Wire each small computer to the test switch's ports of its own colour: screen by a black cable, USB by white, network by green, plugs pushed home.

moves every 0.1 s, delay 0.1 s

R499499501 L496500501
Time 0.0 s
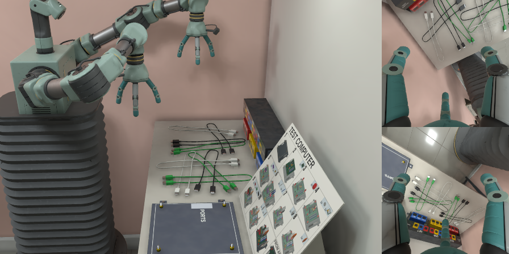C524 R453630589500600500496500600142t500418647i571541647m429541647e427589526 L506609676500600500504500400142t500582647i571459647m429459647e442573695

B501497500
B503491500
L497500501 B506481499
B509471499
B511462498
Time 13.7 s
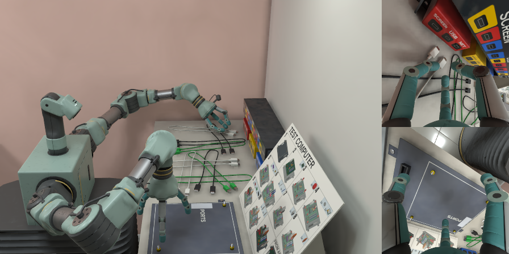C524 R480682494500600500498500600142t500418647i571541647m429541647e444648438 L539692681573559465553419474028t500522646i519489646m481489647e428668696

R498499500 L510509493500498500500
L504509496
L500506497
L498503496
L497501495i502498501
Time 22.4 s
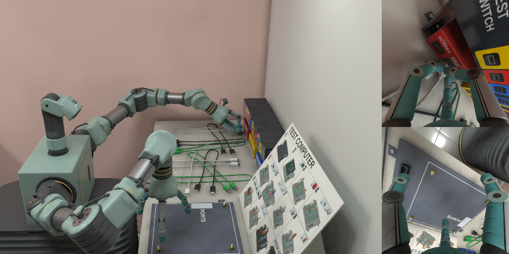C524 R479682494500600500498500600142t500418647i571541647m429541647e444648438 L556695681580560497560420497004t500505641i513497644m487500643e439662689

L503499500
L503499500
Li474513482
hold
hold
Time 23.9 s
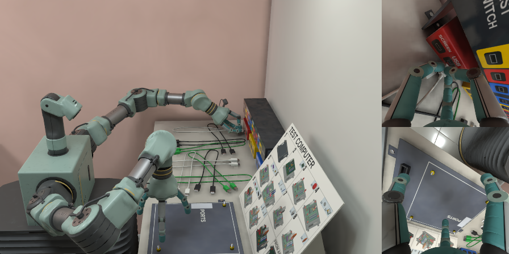C524 R479682494500600500498500600142t500418647i571541647m429541647e444648438 L556696681580560497560420497004t500505641i513497644m487500643e439662689

L503499500
L504499500
hold
hold
hold
L500500500
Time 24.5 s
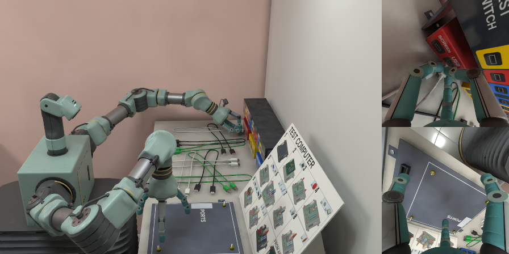C524 R479682494500600500498500600142t500418647i571541647m429541647e444648438 L556696681580561497561420497004t500505641i512497644m487500643e439662689

L497499500
L496499501m528506482
L496498501
L498498501
L500497500
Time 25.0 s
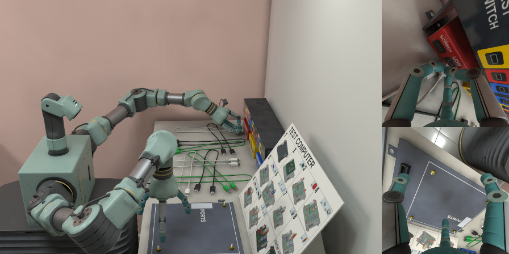C524 R480682494500600500498500600142t500418647i571541647m429541647e444648438 L556696681580560497560420497004t500505641i513497644m487500643e438663689

L502497500
L502498500
L502498501i474511482
hold
L503499500
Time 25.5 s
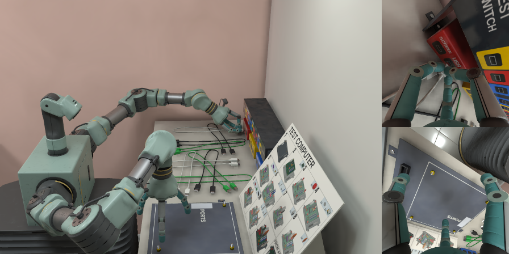C524 R479682494500600500498500600142t500418647i571541647m429541647e444648438 L556696682580561497560420497004t500505641i513497644m487500643e439663689

L504499498
hold
hold
Li474512481
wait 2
L499498498
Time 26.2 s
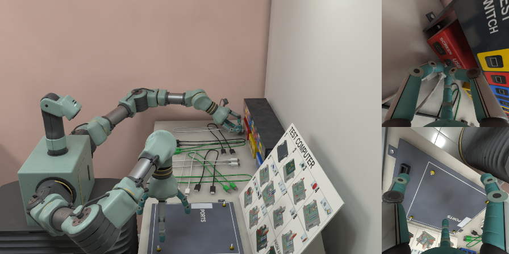C524 R479682494500600500498500600142t500418647i571541647m429541647e444648438 L556696682579561497561421497004t500505641i512497644m487500643e439663689

L496498498
L495498497
L496497496
L498497497
L500498499
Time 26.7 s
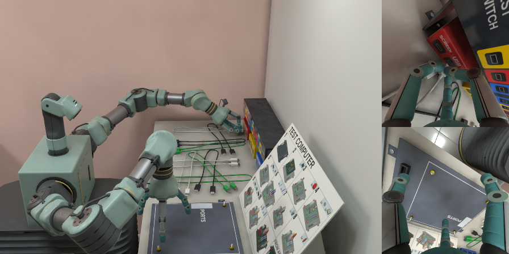C524 R480682494500600500498500600142t500418647i571541647m429541647e444648438 L556696681580560497560420497004t500505641i513497644m487500643e438663689

L502498499
hold
L502498499
L502498499
L503498499
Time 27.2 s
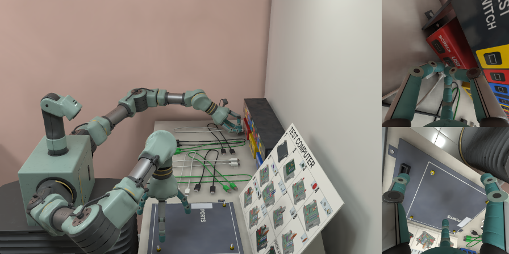C524 R479682494500600500498500600142t500418647i571541647m429541647e444648438 L556696681580560497560420497004t500505641i513497644m487500643e439662689

L504499500
hold
hold
hold
L499500500
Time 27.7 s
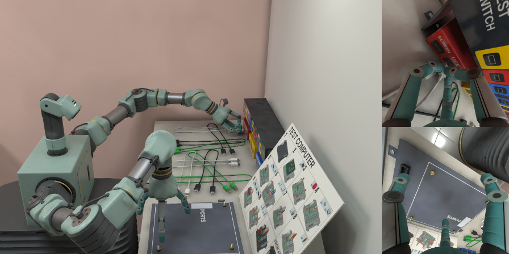C524 R479682494500600500498500600142t500418647i571541647m429541647e444648438 L556695681579561497561420497004t500504641i512497644m487500643e439662689

L495499500
L493498501502499497500
L491496501504499495500e489497506
L492496501504499495500i473511481
hold
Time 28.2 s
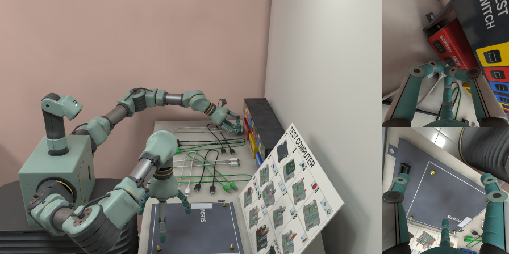C524 R480682494500600500498500600142t500418647i571541647m429541647e444648438 L555696682582558500558419495004t500505641i513497644m487500644e437662690

L498498499
L499498499
hold
hold
L500498500500499500500
L501498500500498500500
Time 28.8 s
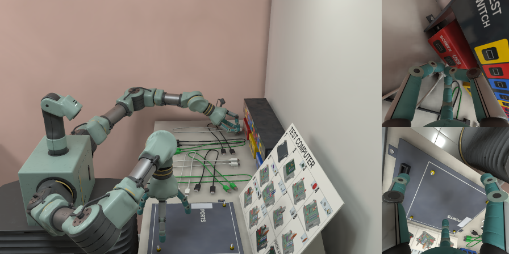C524 R479682494500600500498500600142t500418647i571541647m429541647e444648438 L554695682582557500557418495004t500505641i513497644m487500644e435662691

L503498499
L503499499
L503499499
L503498499
L504498499
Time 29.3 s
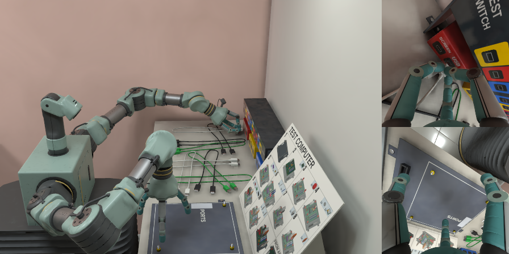C524 R479682494500600500498500600142t500418647i571541647m429541647e444648438 L555695682582557502557418496004t500505641i513497644m487500644e437662690

L504498499
L503498499
hold
hold
L503499500t500491494
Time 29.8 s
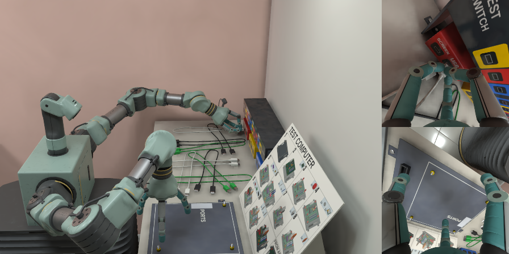C524 R479682494500600500498500600142t500418647i571541647m429541647e444648438 L556695682582557502557418496004t500505641i512497644m487500643e438661689

L505499500
L507499500
L508499500
L509500499t500492495m529507481
L510500499m528507482
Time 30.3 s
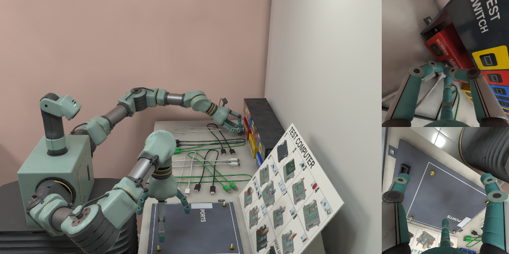C524 R479682494500600500498500600142t500418647i571541647m429541647e444648438 L557695682582557502557418496004t500504640i512497644m487499644e439661688

L511500499t500491494i474511482m527509482
L512500500
hold
hold
hold
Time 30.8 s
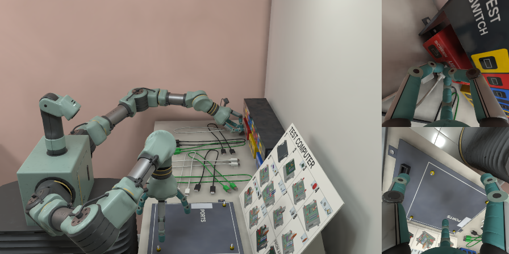C524 R479682494500600500498500600142t500418647i571541647m429541647e445648438 L559695682582557502557418496003t500502639i512495643m486498643e441662687

L502500500t500494497i480510488m521508488
L497500500t500498499i493504497m508503497
L496500500t500501500i500500501m499500500
L497499500t500502499i501499500m498499500
L496494499t500502500i501499500m498498500
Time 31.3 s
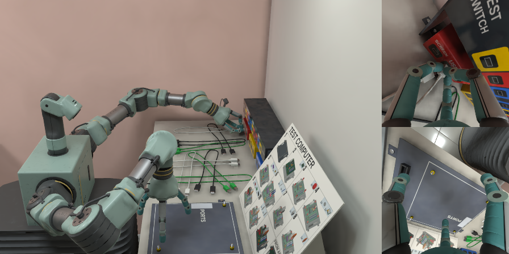C524 R480682494500600500498500600142t500418647i571541647m429541647e444648438 L558695682582557502557418496007t500504640i514495645m485497644e440662688

L493489499t500499499i499500499m501500500
L488484498t500505501i503498500m497498500
L483483495t500511504i505496501m496495501
L482486481t500514506i505496502m497494502
L484490466t500511505i503496502m498495502
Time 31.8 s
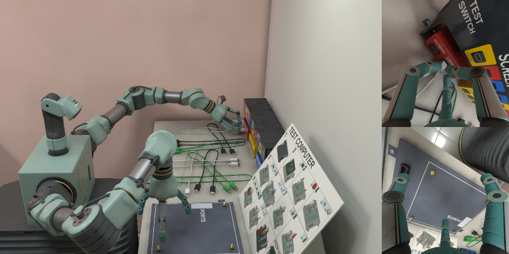C524 R479682494500600500498500600142t500418647i571541647m429541647e444648438 L554690681582557502557418496018t500512642i518492645m482493644e436660690

L488494455t500507503m499497502
L491497453t500504501m499498501e506489493
L493498457
L494498464t500502500
L495499475
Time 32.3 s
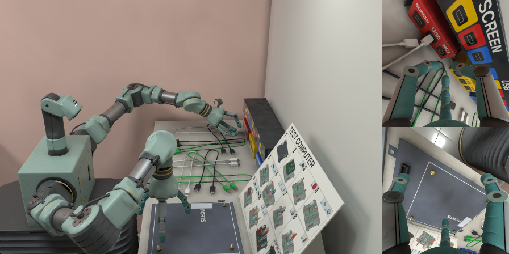C524 R479682494500600500498500600142t500418647i571541647m429541647e444648438 L550689663582557502557418495029t500522646i519489646m480489647e435656689

L496498484
hold
Lm500499500
L499499499
L499499499
hold
L499498499500501500500
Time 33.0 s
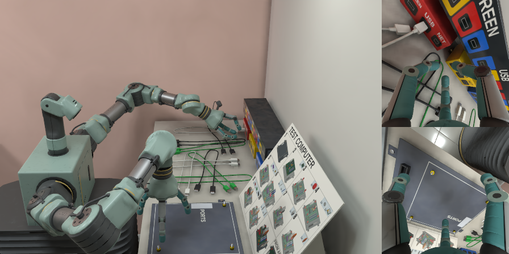C524 R479682494500600500498500600142t500418647i571541647m429541647e444648438 L549689658582557502557418496030t500523646i519489646m480488647e437655688

L497498499500505500500
L495498499500511500500
L491498499500519501500
L489497498500526501500
L488496498499530501500
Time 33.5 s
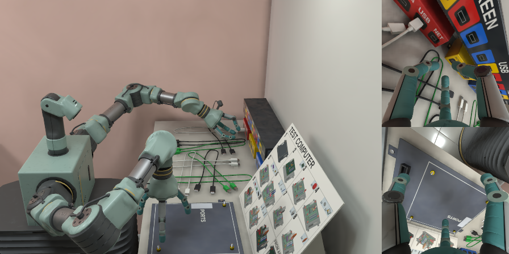C524 R479682494500600500498500600142t500418647i571541647m429541647e444648438 L547689657581558490556418487030t500523646i519489646m480488647e435657690

L488495497499531501500
L488496497499533501500
L487496496500534501500
L487496495499536501500
L487495494499537501500
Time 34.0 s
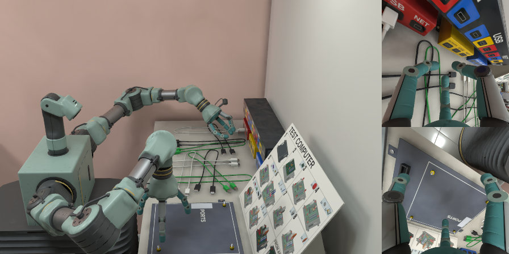C524 R479682494500600500498500600142t500418647i571541647m429541647e444648438 L542688655566559454546419463030t500523646i519489646m480488647e433663693

L488495494499537501500
L489496494499537501500
L491497494499532500500
L493497495499527500500
L494498496500522500500
